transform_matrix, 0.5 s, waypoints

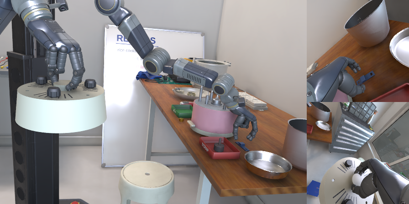R 408 -268 306, 0 0 -100, 99 15 0, 32, tips 15 23 124, 24 69 125, 6 71 125, -10 43 56, -22 42 51. L 639 418 42, 0 0 -100, -67 -74 0, 43, tips 15 -17 125, 24 -76 126, 7 -76 125, -10 -40 66, -21 -39 60. Base. Camera 927 -674 460, -53 80 -28, 81 58 9
right matrix: -0.145 0.989 -0.002 0.408 0.989 0.145 0.000 -0.268 0.001 -0.002 -1.000 0.306; gripper: 0.032; thumb: 0.015 0.023 0.124; index: 0.024 0.069 0.125; middle: 0.006 0.071 0.125; ring: -0.010 0.043 0.056; little: -0.022 0.042 0.051
left matrix: 0.743 -0.669 0.005 0.639 -0.669 -0.743 0.001 0.418 0.003 -0.004 -1.000 0.042; gripper: 0.043; thumb: 0.015 -0.017 0.125; index: 0.024 -0.076 0.126; middle: 0.007 -0.076 0.125; ring: -0.010 -0.040 0.066; little: -0.021 -0.039 0.060
base: 0.000 0.000 0.000

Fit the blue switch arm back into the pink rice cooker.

right matrix: -0.145 0.989 -0.002 0.408 0.989 0.145 0.000 -0.268 0.000 -0.002 -1.000 0.306; gripper: 0.017; thumb: 0.018 0.050 0.116; index: 0.022 0.056 0.121; middle: 0.006 0.058 0.120; little: -0.021 0.041 0.052
left matrix: 0.742 -0.670 0.005 0.639 -0.670 -0.742 0.002 0.418 0.003 -0.005 -1.000 0.038; gripper: 0.041; thumb: 0.015 -0.020 0.125; index: 0.024 -0.073 0.126; middle: 0.007 -0.074 0.125
